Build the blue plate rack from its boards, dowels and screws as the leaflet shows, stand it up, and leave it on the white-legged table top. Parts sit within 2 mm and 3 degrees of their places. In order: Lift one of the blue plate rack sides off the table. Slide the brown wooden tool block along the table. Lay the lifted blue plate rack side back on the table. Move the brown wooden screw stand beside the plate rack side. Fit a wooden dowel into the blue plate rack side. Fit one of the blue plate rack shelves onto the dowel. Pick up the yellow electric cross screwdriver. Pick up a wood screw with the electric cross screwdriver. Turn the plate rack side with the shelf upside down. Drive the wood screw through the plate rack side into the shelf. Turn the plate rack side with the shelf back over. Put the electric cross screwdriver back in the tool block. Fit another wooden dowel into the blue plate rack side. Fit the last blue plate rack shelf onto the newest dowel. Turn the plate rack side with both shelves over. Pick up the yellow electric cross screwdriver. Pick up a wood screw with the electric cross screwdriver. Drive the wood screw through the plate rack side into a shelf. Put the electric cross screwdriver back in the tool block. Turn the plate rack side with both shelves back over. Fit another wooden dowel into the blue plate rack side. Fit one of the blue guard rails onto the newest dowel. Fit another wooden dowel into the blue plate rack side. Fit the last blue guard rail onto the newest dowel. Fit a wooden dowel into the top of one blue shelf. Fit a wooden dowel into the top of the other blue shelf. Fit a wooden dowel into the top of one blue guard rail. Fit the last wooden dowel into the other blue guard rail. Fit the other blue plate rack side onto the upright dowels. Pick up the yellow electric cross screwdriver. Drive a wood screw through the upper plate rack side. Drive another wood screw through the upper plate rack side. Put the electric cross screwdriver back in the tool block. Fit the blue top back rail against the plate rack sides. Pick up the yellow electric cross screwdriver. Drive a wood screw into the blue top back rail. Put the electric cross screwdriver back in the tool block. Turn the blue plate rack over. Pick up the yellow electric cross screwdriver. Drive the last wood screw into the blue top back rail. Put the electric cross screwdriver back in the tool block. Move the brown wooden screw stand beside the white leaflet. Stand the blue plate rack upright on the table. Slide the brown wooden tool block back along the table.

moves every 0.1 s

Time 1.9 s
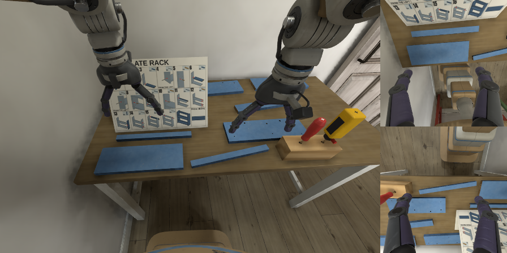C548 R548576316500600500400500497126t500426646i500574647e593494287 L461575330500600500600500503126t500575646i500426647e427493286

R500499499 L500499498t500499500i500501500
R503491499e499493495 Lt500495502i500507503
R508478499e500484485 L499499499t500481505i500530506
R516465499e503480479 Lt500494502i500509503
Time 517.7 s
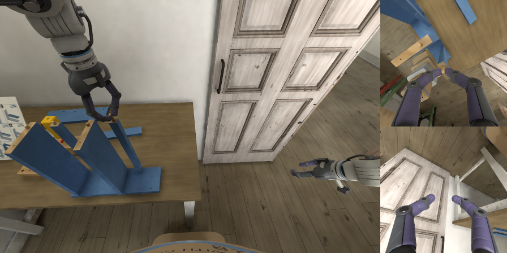C548 R613648324482586548413509451034t500474646i500525646e641553248 L445576329500600500545499589006t500511646i500488646e412493284

L499499498t500518500i500483500
L499500498i500483500
L499506499i500489500
L499513499
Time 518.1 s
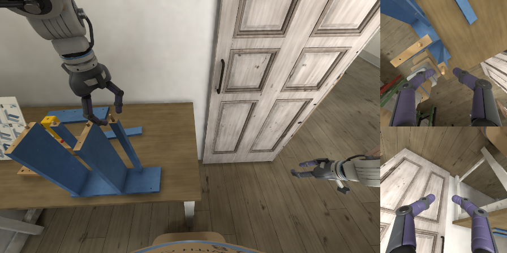C548 R613648324482586548413509451034t500474646i500525646e641553248 L445577329500600500545500589039t500528646i500473646e412494284

L498517499500500500500
L498518499
L498522499
L499525498
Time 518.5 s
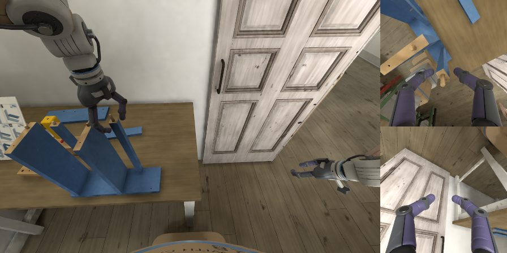C548 R613648323482586548413509451034t500474646i500525646e641553248 L445586329500600500545500589040t500529646i500472646e411499287

L499527498e501513509
L499528498
L499523498e499517509
L498518499e497519509
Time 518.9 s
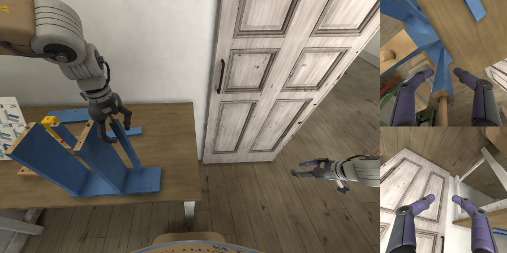C548 R613648323482586548413509451034t500474646i500525646e641553248 L445598329500600500545500589040t500529646i500472646e410505291

L498513499
L498513498
L499515498
L498517498
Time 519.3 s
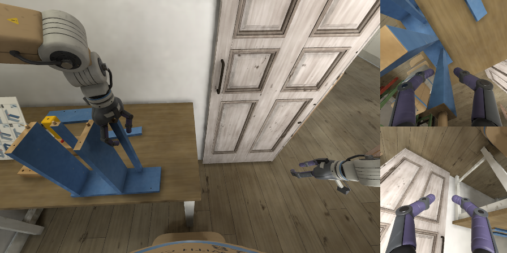C548 R613648324482586548413509451034t500474646i500525646e641554248 L445601330500600501545499589040t500529646i500472646e409508293

L497520498
L497521498
L498518498
L498516497
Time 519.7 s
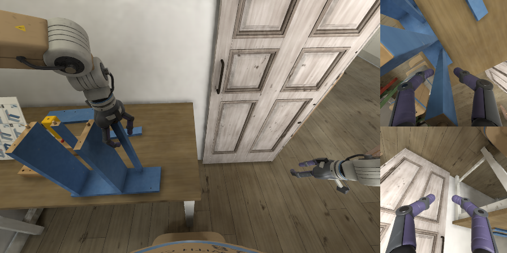C548 R613648324482586548413509451034t500474646i500525646e641554249 L445604331501600501545498589040t500529646i500472646e409510294

L498500500500500500500
hold
hold
L500500497
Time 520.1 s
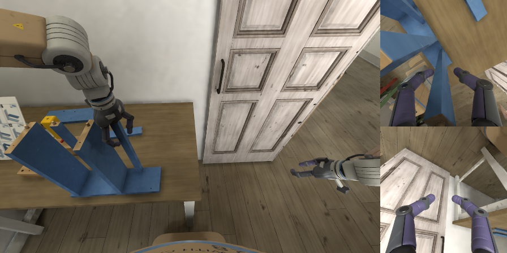C548 R613648324482586548413509451034t500474646i500525646e641553248 L445603330501600501545498589040t500529646i500472646e409510293

hold
hold
L499486498t500503500i500496500
R499499499 L499470497t500515500i500484500
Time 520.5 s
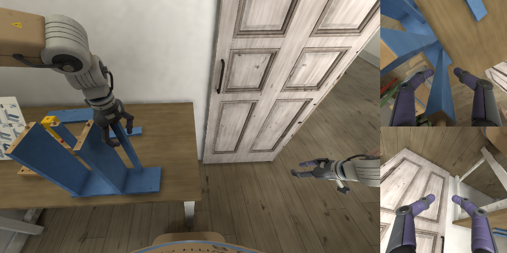C548 R613648324482586548413509451034t500474646i500525646e641553248 L445601330501600501545498589041t500530646i500472646e409508292

L500463496499500500500t500527500i500473500
L500463496t500535500i500465500
L500463497t500523500i500473500
L499463498t500513499
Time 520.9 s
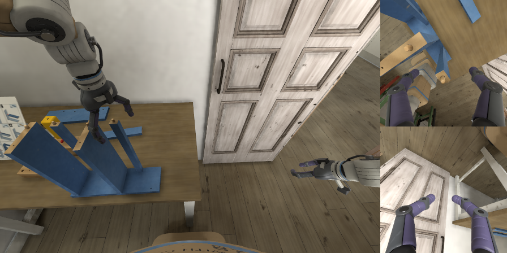C548 R613648323482586548413509451034t500474646i500525646e641553248 L445586329501600501545499589112t500565647i500436647e410500288

L499463498499500501500
L499464495
L500468486
L500471476e499478480
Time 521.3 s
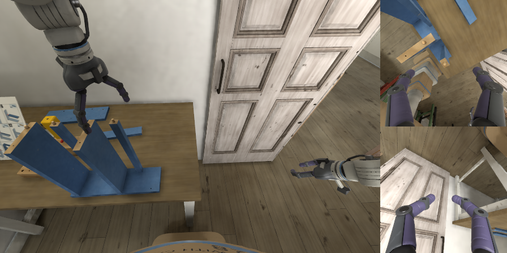C548 R613648323482586548413509451034t500474646i500525646e641553247 L445571327500600500545500589122t500569646i500431647e411492282

L499470466e495475474
L499470461e491479473
L500490465
L500511473
